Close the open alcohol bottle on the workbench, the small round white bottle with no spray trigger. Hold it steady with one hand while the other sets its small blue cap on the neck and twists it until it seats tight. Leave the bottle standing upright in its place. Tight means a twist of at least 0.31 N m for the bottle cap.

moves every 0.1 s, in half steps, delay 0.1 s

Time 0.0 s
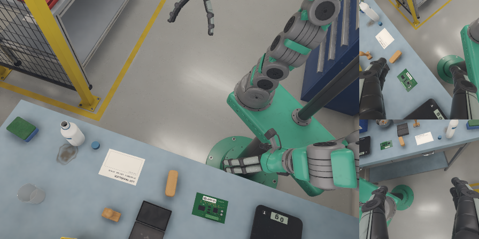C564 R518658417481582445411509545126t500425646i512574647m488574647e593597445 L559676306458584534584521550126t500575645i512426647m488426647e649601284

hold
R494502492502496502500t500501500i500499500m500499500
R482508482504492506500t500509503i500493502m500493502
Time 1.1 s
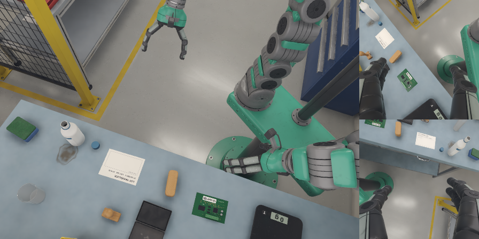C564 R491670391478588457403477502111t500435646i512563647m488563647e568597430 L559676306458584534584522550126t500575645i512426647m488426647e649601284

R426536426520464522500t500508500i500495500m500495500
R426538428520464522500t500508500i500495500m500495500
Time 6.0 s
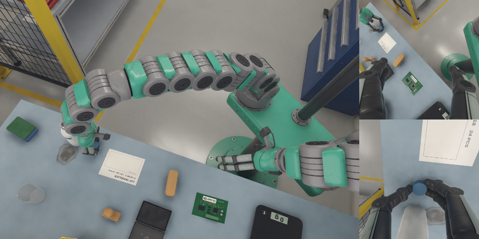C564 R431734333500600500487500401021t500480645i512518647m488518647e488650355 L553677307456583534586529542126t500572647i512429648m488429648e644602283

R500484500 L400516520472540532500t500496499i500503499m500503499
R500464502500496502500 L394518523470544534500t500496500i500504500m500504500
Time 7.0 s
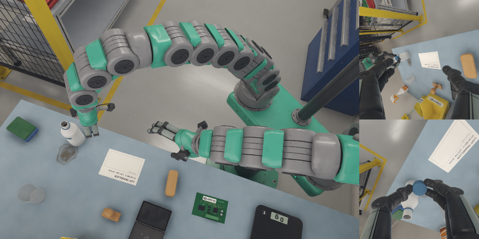C564 R435700338485599495538501407021t500480645i512518647m488518647e504624365 L495686319437572529553567447099t500557646i512441647m488441647e598617285

R536420540512430502500 L390518523458536534500t500501500i500504500m500504500
R540432546514432494500 L390518523458534534500t500501500i500504500m500504500
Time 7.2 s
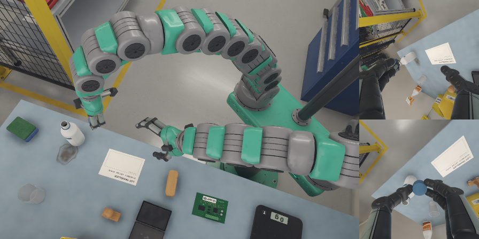C564 R440688343483598493566506425021t500480645i512518647m488518647e512615371 L480688322433569528532561427092t500553646i512444647m488444647e584625290

R544438548514434488500 L392520525456532532500t500500499i500504500m500504500
R538454544514442484500 L396524524458530528500t500498500i500504500m500504500
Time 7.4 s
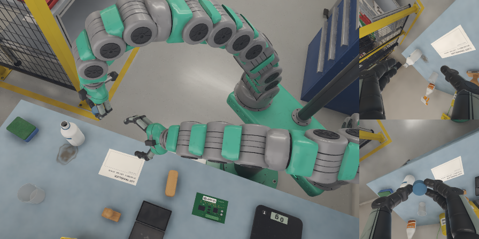C564 R444680348486599494583509445021t500480645i512518647m488518647e514611374 L468691324429565527515551415092t500555646i512446647m488446647e576631295

R530468536512456484500 L404526522460526526500t500499500i500501500m500501500
R524478528508468486500 L410528520464522524500t500501500
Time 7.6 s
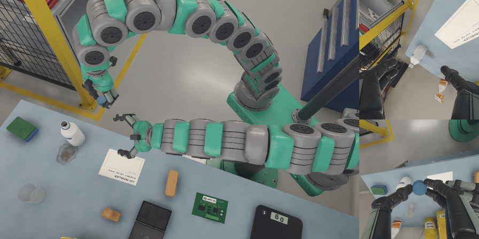C564 R448675353492600497593506463021t500480645i512518647m488518647e513610375 L457693327427563527500539408088t500553645i512448647m488448647e568638302

R518488518506478488500 L418528516468520520500t500500501i500501500m500501500
R508494512504486492500 L426528514470516518500t500495500i500505500m500505500
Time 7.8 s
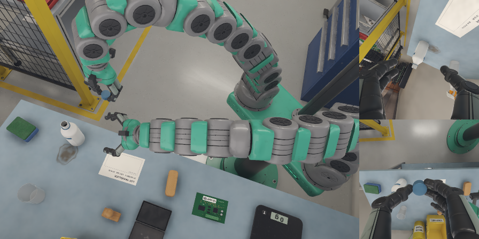C564 R451674355495600498596504472021t500480645i512518647m488518647e513610376 L450695329425561526491529405088t500553646i512448647m488448647e565641307

R504496508502492494500 L430534514472514516500t500499500i500501500m500501500e444542548
L434538516474514512500t500494500i500504500m500504500
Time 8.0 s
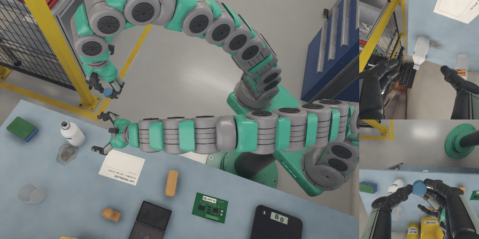C564 R452672356499600500598501479021t500480645i512518647m488518647e512610376 L440699331423559525480515403084t500552646i512450647m488450647e555649316

R502502500 L448534514478512510500t500501500i500498500m500498500
L464524512486510508500
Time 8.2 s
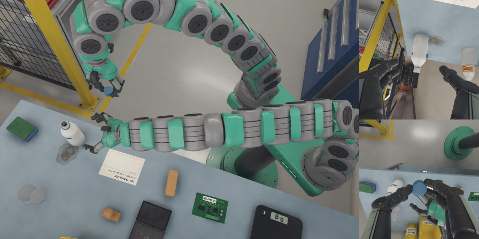C564 R452672357499600500598501479021t500480645i512518647m488518647e512610376 L433703333423559524474505404082t500550646i512451647m488451647e549655321

L478512504494504506500
R500500500
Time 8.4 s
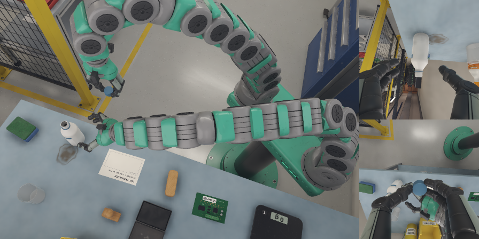C564 R452672357500600500598500479021t500480645i512518647m488518647e512610376 L431705334422558524471501404084t500551646i512450647m488450647e547656322

hold
L500502500498500500500
